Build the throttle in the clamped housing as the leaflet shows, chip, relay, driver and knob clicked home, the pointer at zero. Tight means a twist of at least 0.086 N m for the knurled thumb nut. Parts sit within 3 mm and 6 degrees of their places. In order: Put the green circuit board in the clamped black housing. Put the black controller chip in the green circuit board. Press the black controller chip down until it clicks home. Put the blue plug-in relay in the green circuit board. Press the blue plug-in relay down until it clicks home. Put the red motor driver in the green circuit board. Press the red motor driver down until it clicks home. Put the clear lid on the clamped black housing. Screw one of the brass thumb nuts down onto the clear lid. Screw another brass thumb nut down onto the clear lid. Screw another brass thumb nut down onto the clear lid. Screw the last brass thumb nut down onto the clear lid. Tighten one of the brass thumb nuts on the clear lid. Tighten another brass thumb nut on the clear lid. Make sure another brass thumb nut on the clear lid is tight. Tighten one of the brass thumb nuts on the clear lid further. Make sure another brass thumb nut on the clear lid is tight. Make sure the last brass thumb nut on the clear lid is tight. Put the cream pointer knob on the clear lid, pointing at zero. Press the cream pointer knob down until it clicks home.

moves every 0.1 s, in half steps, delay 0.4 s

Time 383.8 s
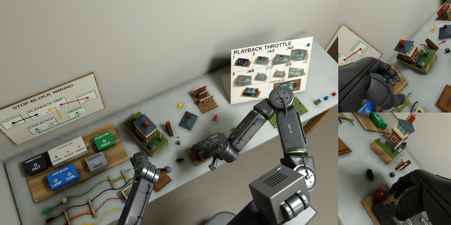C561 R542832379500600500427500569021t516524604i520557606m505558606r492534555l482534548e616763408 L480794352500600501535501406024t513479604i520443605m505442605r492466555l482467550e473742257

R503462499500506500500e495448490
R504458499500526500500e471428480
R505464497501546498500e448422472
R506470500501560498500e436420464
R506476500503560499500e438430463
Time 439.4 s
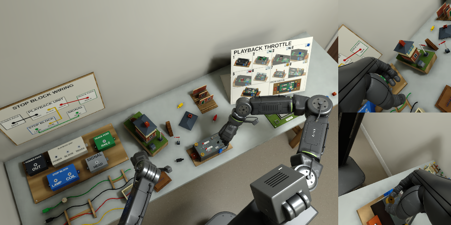C561 R573832395500600500442500419007t512526604i515554606m506538554r492534549l482534544e654770403 L481794353500600501535500406024t513479604i520443605m505442605r492466555l482467550e473743257

Rt510514498i494485496
Rt514515496i492483493r500500501l500499501
Rt515509498i494487495
Rt514509497
Rt514511497i494487494m500500501
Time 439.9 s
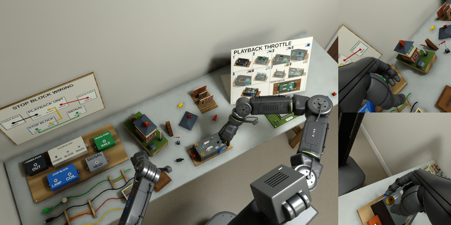C561 R573832395500600500442500419000t503532604i524548606m506538557r492533552l483534546e654770403 L481794353500600501535501406024t513479604i520443605m505442605r492466555l482467550e473743257

Rt513512496i493486493
Rt513513495
Rt513514494i494485492r500500501
Rt513516493i496484492
hold
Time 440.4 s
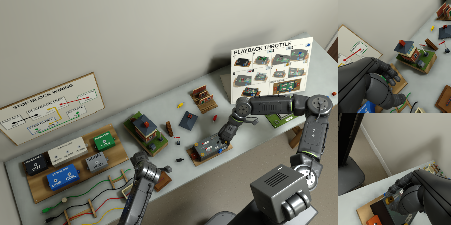C561 R572832395500600500442500419000t507532604i524546606m506538558r492533553l482533547e654770403 L481794353500600500535500406024t513479604i520443605m505442605r492466555l482467550e473743257

Ri500483493
Rt506517494i503484494
Rt502507497i502494497
Rt499497499i500503499
Rt499495500i500504500
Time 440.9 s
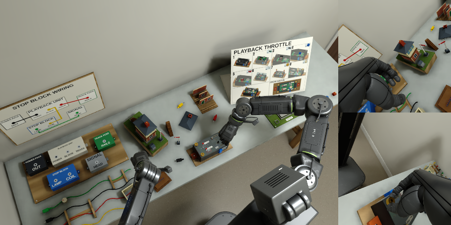C561 R573832395500600500442500419002t510529604i514550606m506538558r492533553l482533547e654770403 L481794353500600501535501406024t513479604i520443605m505442605r492466555l482467550e473743257

Rt500496500
Rt502497500i499502500
Ri498501500
Rt501500500i499500500
Ri499500500m500500501
